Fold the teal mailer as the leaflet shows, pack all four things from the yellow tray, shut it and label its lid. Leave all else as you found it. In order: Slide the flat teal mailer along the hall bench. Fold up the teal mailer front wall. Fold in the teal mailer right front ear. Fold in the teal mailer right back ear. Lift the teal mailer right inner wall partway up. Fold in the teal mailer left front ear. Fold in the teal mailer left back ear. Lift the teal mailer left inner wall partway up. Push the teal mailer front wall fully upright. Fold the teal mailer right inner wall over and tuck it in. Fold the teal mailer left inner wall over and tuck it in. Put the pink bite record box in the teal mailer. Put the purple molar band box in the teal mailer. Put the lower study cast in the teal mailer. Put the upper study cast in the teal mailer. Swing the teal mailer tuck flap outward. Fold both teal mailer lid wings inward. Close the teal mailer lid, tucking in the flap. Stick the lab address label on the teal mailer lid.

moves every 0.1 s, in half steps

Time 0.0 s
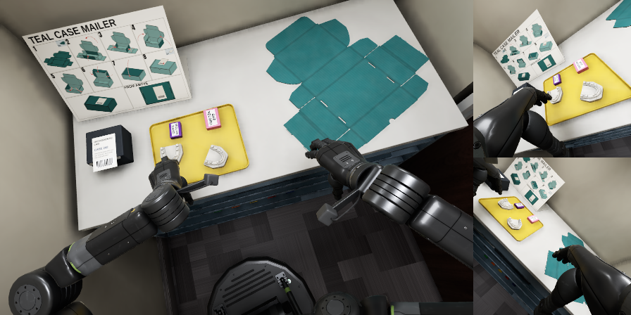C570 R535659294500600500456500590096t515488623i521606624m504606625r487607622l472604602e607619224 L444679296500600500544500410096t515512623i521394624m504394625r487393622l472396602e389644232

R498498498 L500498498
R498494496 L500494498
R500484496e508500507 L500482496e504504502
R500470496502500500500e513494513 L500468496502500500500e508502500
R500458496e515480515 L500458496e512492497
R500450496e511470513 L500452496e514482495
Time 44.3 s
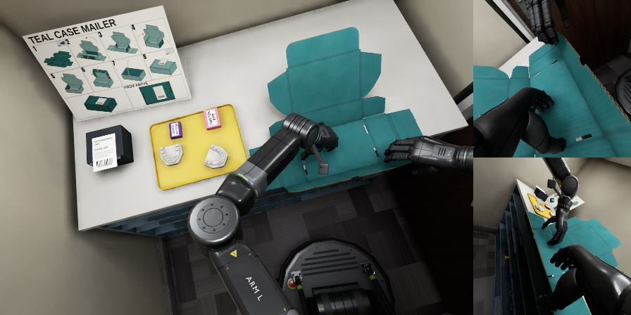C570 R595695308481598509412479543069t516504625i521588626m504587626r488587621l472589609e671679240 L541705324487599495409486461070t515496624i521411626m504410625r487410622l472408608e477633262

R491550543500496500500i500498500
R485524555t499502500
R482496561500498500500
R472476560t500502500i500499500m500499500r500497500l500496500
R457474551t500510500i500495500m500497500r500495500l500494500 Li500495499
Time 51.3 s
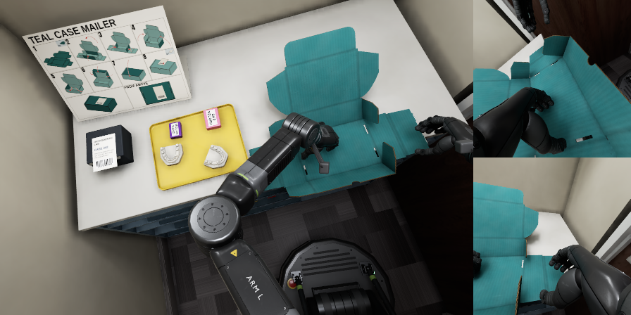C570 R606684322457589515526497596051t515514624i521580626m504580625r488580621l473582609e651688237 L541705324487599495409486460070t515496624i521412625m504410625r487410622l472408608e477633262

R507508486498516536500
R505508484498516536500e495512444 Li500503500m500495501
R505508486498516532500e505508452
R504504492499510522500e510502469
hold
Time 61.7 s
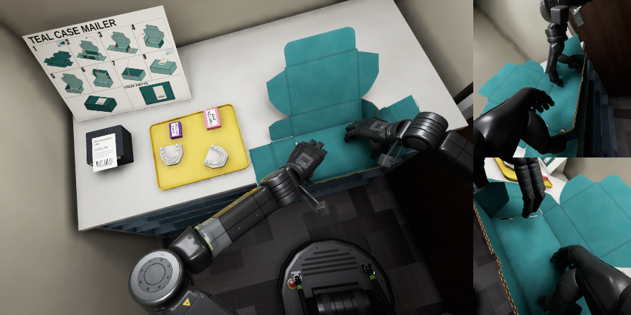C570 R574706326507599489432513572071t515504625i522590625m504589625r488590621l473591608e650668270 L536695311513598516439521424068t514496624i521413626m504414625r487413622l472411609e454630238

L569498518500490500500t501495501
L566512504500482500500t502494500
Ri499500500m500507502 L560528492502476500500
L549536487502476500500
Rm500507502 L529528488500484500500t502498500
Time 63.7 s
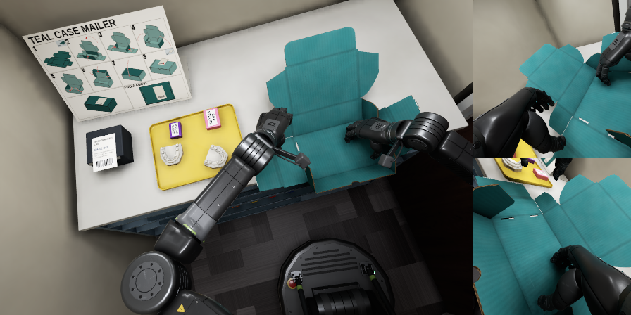C570 R574705326507599489432513572071t515504625i521590625m504590625r488590621l473591608e650668270 L512682330516598512469517407064t515492624i521413626m504414625r487413622l472411609e453627238

L413532551496490494500
L435542554496492496500
L467554552
Rm500510502 L490564541
L503568524
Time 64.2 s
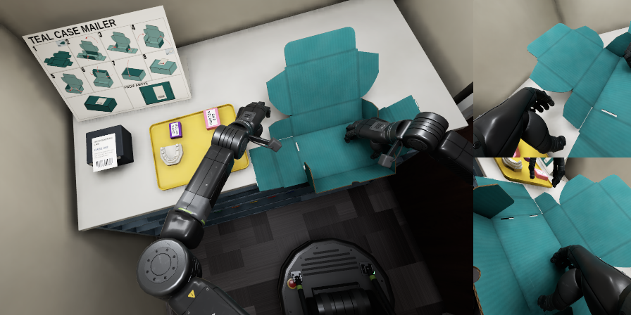C570 R574705326507599489432513572071t515504625i521590625m504590625r488590621l473591608e650668270 L500694342518598511473515405064t515492624i521413626m504414625r487413622l472411609e458630243

L509568509
L510562499
L513546487498500502500
L518524471492500500500
Rm500511502 L522506459490502501500e485486487
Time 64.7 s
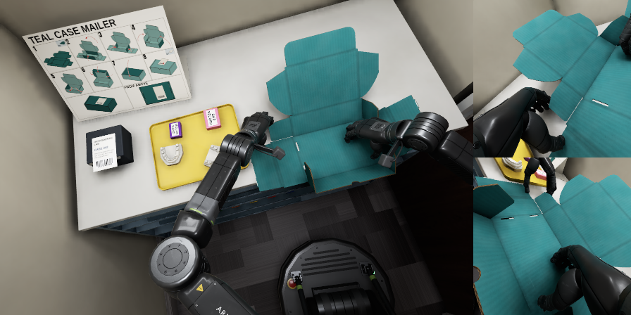C570 R574705326507599489432513572071t515504625i521590625m504590625r488590621l473591608e650668270 L503705338518598508473513404063t514491624i521413626m504414625r487413622l472411609e460636244

L525500448492502500500t501502501
L527490446498500500500
L531478446506498500500
L541472451508498504500
L556470463506494506500i500501500
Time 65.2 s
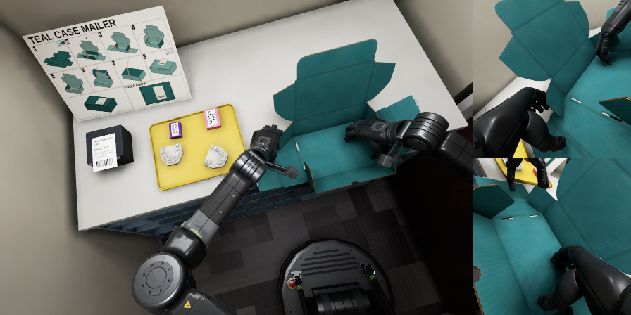C570 R574705326507599489432513572071t515504625i521590625m504590625r488590621l473591608e650668270 L511701325516598510474514404065t515493625i521413625m504414625r487413622l472411609e455634236

Rm500511502 L569476480503488510500
Rm500511502 L578486499501482512500
L579494519503478512500i501500500
L576504533503478512500
L565516544501480510500
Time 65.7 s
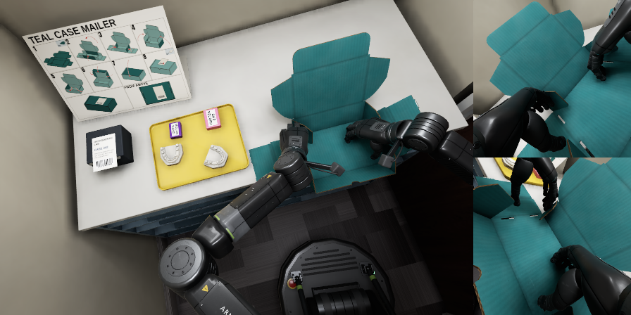C570 R574705326507599489432513572071t515504625i521590625m504590625r488590621l473591608e650668270 L529700327505599514489514402064t515493625i521415625m504414625r487413622l472411609e463643243

R506526496 L551530551501484510500e568528558
L526508534496488506500t500501500i500501500r500501500
L498458500490492503500t500496500i500503500m500502500
L474420472488492503500t501490500i500505500m500503500r500502500l500501500
Rm499512502 L461412456491490509500t501482498i500509499m500505499
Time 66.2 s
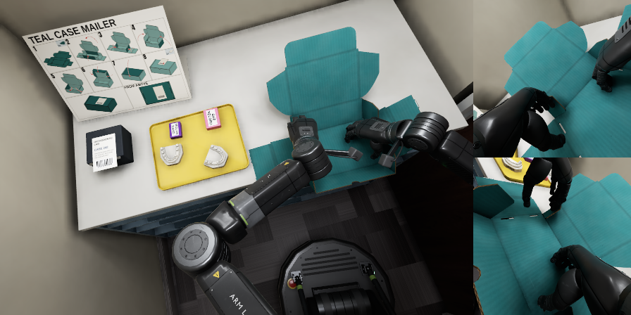C570 R574705326507599489432513572071t515504625i521590625m504590625r488590621l473591608e650668270 L530692328500600509499509400055t515487625i521419625m504416625r487414622l472412609e469642251

L459424456493486518500t500489499i500505500m500505500r500502500l500502500e472456494
L462442462496484526500t499507500i500495500m500499500e488460507
L466460464496478526500t499510501i500494501m500499501r500502500l500502500
L467476460499472518500i500496500
L471490458502468506500i500501500m500501500r500502500l500502500
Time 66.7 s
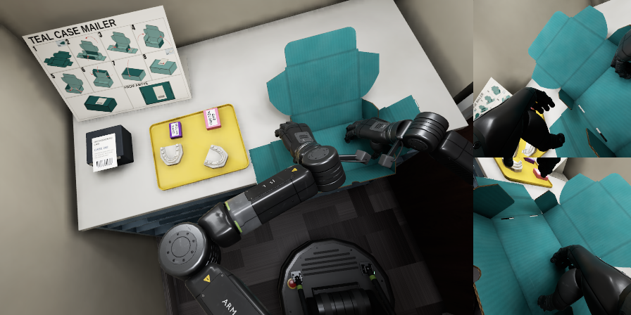C570 R574705326507599489432513572071t515504625i521590625m504590625r488590621l473591608e650668270 L520680318482598505516508402056t515488625i521418626m504417626r487417622l472415609e465634251

L473500458506468492500i500501500l500501500
L478502461509470481500t500499500i500501500m500501500l500501500
L482504465511472475500r500501500
L488506469512474473500i500501500r500501500
Rm500512502 L490506473512478471500t501494500i500504500m500502500
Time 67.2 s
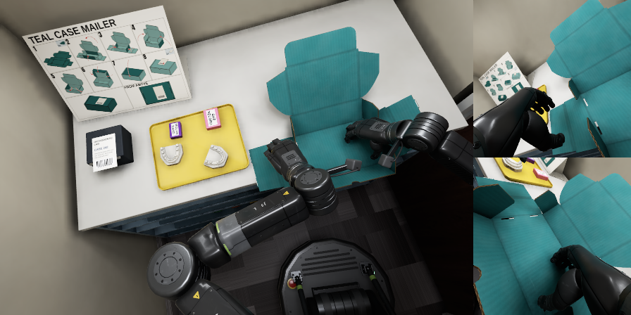C570 R574705326507599489432513572071t515504625i521590625m504590625r488590621l473591608e650668270 L516681308498599512542511410054t515488625i521419626m504418625r487418622l472416609e459638242

L493506476512478471500t500498500i500501500m500501500r500501500l500501500
L495506478512480469500t500500499
L497506480512480469500t500502500r500501500
L497508480512482469500t500501500e477500455
L497508482514482469500m500501500
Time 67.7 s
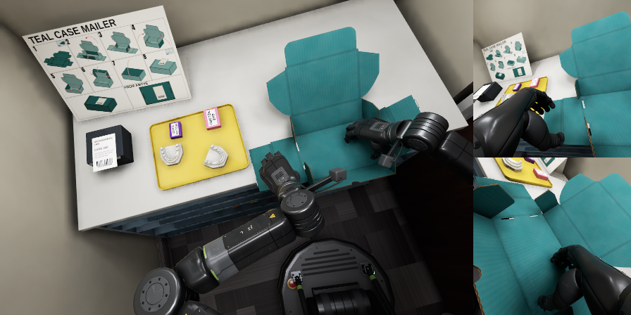C570 R574706326507599489432513572071t515504625i521590625m504590625r488590621l473591608e650668270 L516683303522595524559507420052t515486625i521420625m504419625r488419622l472417609e454640230

L499508482514482467500
L501506484514482467500i500501500r500501500l500501500
Rm500512503 L501508484514482469500
L501508484514484469500
L501510486514484467500
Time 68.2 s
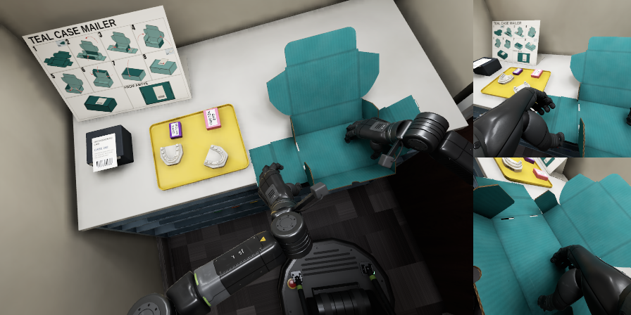C570 R574705326507599489432513572071t515504625i521590625m504590626r488590621l473591608e650668270 L516684298542581541571498430051t515486625i521421626m504420625r488420622l472418609e450641218

L503506490510488473500
L502504496505494486500
Rm501513501
hold
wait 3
L500502506
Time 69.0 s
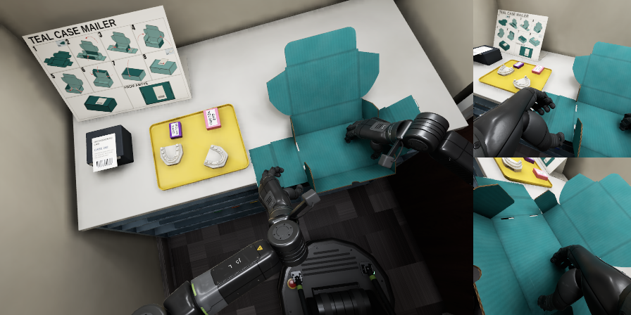C570 R574705326507599489432513572071t515504625i521590625m504591626r488590621l473591608e650668270 L517684297547576545574494433051t515486625i521421626m504420625r488420622l472418609e449641214

hold
Rm500512501
hold
hold
L504512492503492488500t500499500m500501500r500501500
L505522480505484476500l500501500
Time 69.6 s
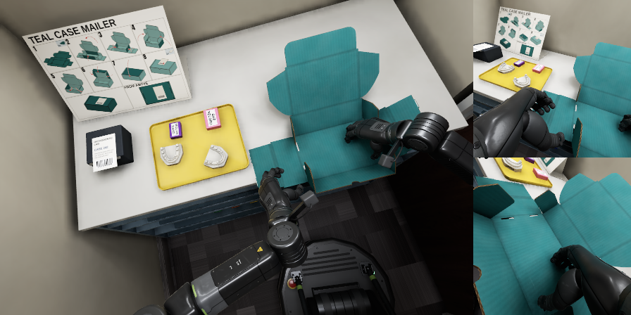C570 R574706326507599489432513572071t515504625i521590625m504591625r488590621l473591608e650668270 L517686296550572548576491435050t515486625i521421626m504421625r488420622l472418609e449642213

L504530472506480468500t500495500i500503500m500502500r500501500
L504530474506480468500t500498500i500502500r500501500l500502500
L503534476506480468500t500496500i500502500m500502500r500501500l500501500
L503534478506480468500t500499500m500501500r500502500l500501500
L503534480506480466500t500501500r500501500
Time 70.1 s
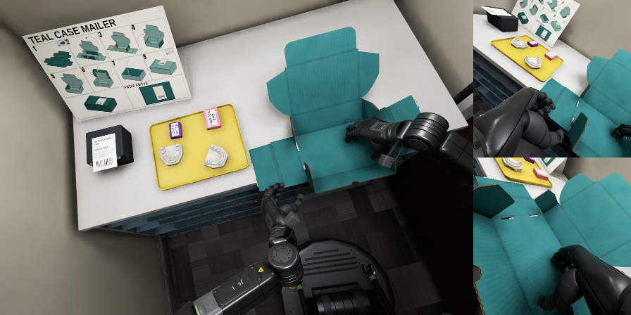C570 R574706326507599489432513572072t515504625i521590625m504591625r488590621l473591608e650668270 L518693289558554561581472448044t515482625i521423626m504423625r488422622l472420609e449645204

Rm500511502 L503536482504482466500t500501500r500501500l500501500e513528455
L503540486504482468500e526550436
L503544488504482466500e543568415
L499550490502482466500e557574408
L496556494500484466500e563568416
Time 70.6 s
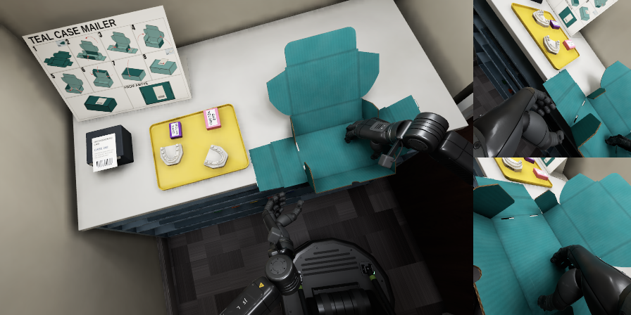C570 R574705326507599489432513572072t515504625i521590625m504591625r488590621l473591608e650668270 L518703286561534571576449459045t515483625i521423626m504423625r488423622l472421609e457658188

L493556508500486470500e555554445
L492550527499490476500e545544477
L489530547499494484500e534538506
L488510559500496492500e527534520
Rm500511503 L489482551498496496500e515522521
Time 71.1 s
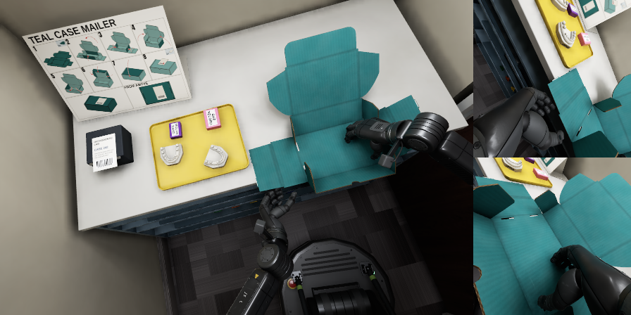C570 R574705326507599489432513572071t515504625i521590625m504591625r488590621l473591608e650668270 L515711295561524576569438464045t515483625i521423626m504423625r488423622l472421609e467669182

L492458535498498500500e505508514
L499438520498500506500e504504506
L511428511501504514500e512510503
L523424511501506520500e525524509
L533428512501506524500e527528522
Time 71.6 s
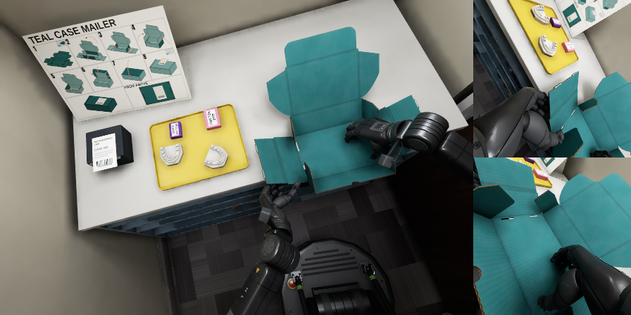C570 R574705326507599489432513572071t515504625i521590625m504590626r488590621l473591608e650668270 L517695298560530574574444463046t515483625i521422626m504423625r488423622l472421609e470672185

L545436517502504526500i500502500e529530542
Rm501512501 L557446521500506526500i500503500
L569462522500508526500
L575476521500510528500i501503499
L579488521498512530500
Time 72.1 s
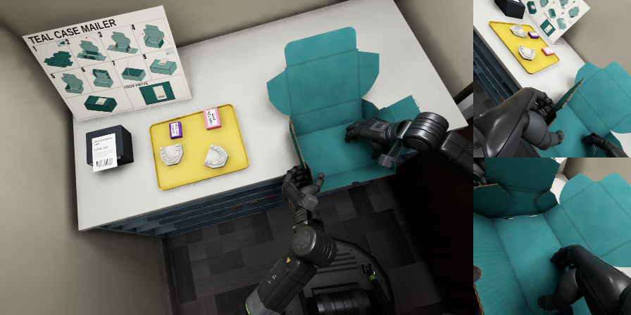C570 R574705326507599489432513572071t515504625i521590625m504590625r488590621l473591608e650668270 L533685302556544571583463458045t515483625i521423625m504423625r488423622l472421609e480681199

L573494516498514530500e542520562
L546498491504518526500i500502500
L512500463509522521500m500502500
L492502442513524519500i500499501
Rm499511502 L489500445513522515500
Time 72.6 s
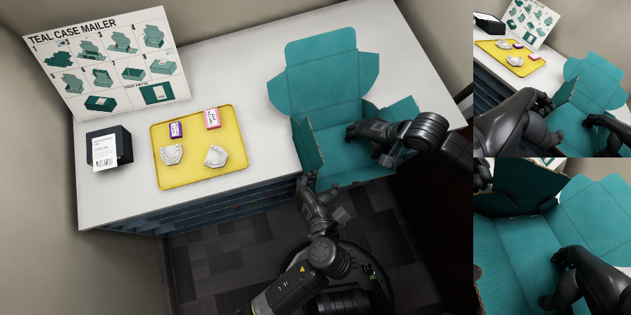C570 R574705326507599489432513572072t515504625i521590625m504591625r488590621l473591608e650668270 L540685294557551565580484442045t515483625i521423626m504423626r488423622l472421609e479680200

L494500464509516509500i499500500
Le479486489
hold
hold
hold
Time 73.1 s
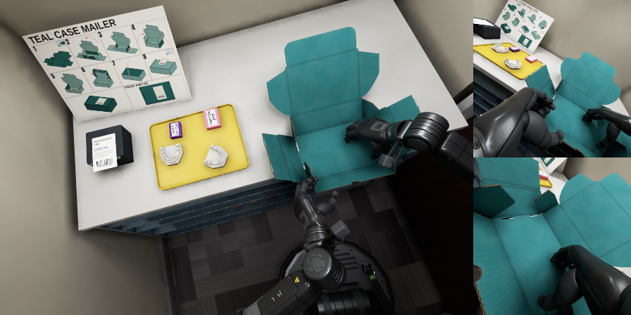C570 R574705326507599489432513572071t515504625i521590625m504591625r488590621l473591608e650668270 L539684291558551563578488438045t515483625i521424625m504423626r488423622l472421609e474677195

hold
hold
R506520496t500498500i500501500m500512502r500502500l500502499 L471482518491504513500t500499500i500501500m500501500r500501500l500501500
R506514496 L444466531481510523500i501500500r500502500
R504508498m500512502 L430454538480514531500t500495499i500502499m500502499
R504504500t500498500i500502500m500512501r500502500l499504499 L436458534480516531500t500499500i500501500m500501500l500501500e438428560
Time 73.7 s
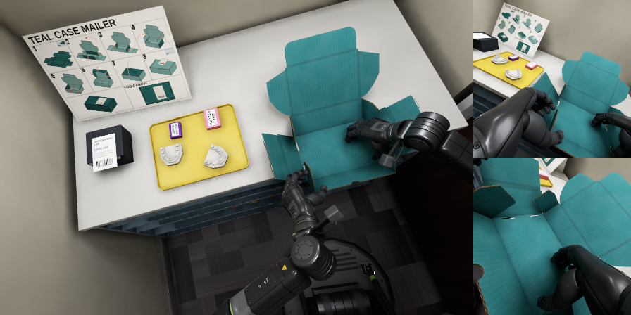C570 R575705326508599488432514572074t515503625i521591625m504593626r488592622l473590609e650668270 L530680295554564555575492435042t515482624i521424625m504425625r488424622l472422609e466670203

R504498498 L442460532482518533500
R502494498i500502500m500512500 L452466531486518533500t500501500i500501500r500501500l501501500
R500490498m500509499r500501500l500502499 L466476528488518533500i500501500m500501500
R500486498498502498500m500508498r500501500 L480482525492520533500i501500500l500501500
R500484496t501507501i500497501m500499499r500501500 L493490520494520534500t500495499i500502500m500502499l500501500
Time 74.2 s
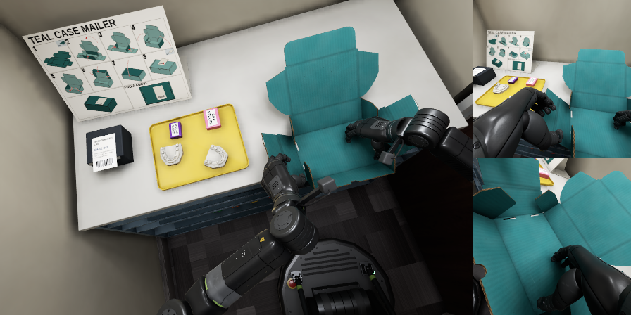C570 R575703325509598485432517572084t514501625i521593625m504605626r487594622l472595607e650667271 L519673302540583539565504424041t515481624i521426625m504426626r488425622l473423609e457657215

R502482494t501509501i500496501m500495500r500502500l500502499 L499494518496520534500t500500501i500499500m500501500r500501500l500501500
R502484494500502500500t500497500i500502500m500495500 L503496516498522532500t500496500i500502500m500502500
R502484494t500492499i500505499m500496500r500502500 L503496516500524532500t500501500i500500501m500499500l500501500
R500486494502502500500m500496499 L505498514500524532500i500501500m500499500
R500486494502502500500t500495500i500503500m500496500r500502500 L505498514500524532500m500499500
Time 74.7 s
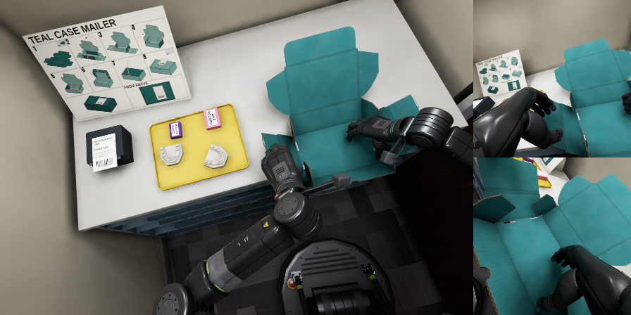C570 R574700324509598485434517573082t515500625i521595626m504600626r487596622l472597606e650666271 L518673306524592531547517414037t515478624i521427626m504427625r488426622l472424609e458654223

R500488494502504498500t500498500r500501500 L505498514502526530500m500501500
R500488492t500498500i500501500m500499500r500501500 L505498512502526530500m500501500r500501500
R497486490500504500500r500501500 L505500510502526530500t500496500i500503500
R497486490t500498500i500501500m500501500r500502500l500501500 L507500510504526528500t500499500i500500501
R500488492502504500500 L508500507504528528500i500499500e493482508
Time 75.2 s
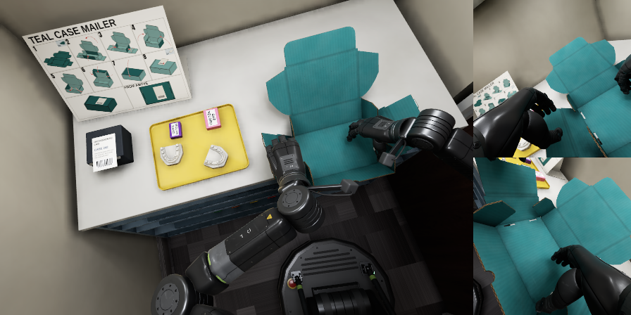C570 R574697323510599486436517575086t515496625i521597625m504597625r487598622l472597606e649666272 L518673310504595529518528406035t515478624i521428625m504427625r488427622l472424609e458651227

R500488492i500502500m500502500l500502499 L506502508504528528500i500499500l500501500
R499490490502504498500t500499500r500501500 L506502508504528528500
R497488490502504498500t500499500i500502500m500502500r500502500l500502499 L508502507504530528500
R497488490502504500500i500501500 L510502505504530526500
R497488490502504500500t500499500i500501500m500502500l499504498 L510504505504530526500i500501500
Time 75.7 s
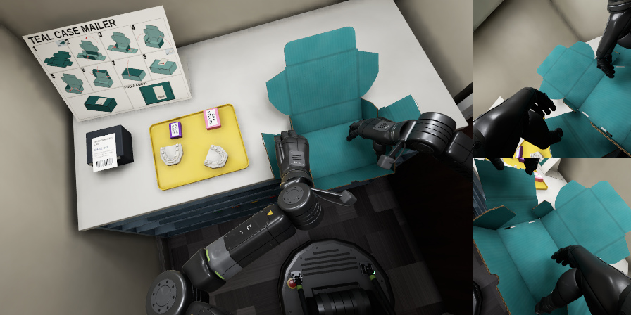C570 R573694321510599488439516577091t515494625i521600625m504599625r487600622l472598605e649666272 L519674312488594533486532406036t515479624i521427625m504427625r488427622l472425609e456647228

R497490490502504500500r500501500l500502499 L510504505504528526500m500501500
R497490490502504498500t500498500i500501500m500502500r500501500l500502499 L510504505504530526500
R497490490502504500500r500501500 L510504503503530524500
R497488488502504500500i500501500r500502500l500502499 L512504503504530526500t500501500r500501500
R495490486502506500500i500501500m500501500 L512506503504530526500t500500501
